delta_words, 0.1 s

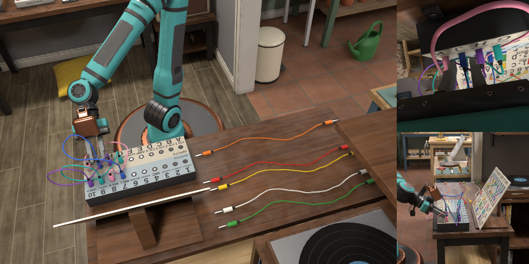R -376 849 669, 23 54 -81, 96 0 27, 26. Camera 1726, -4 74 67, 100 6 0

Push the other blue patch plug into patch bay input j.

R left 12 up 32 away 44 tipaway 3 ccw 2 tipleft 1 open 1
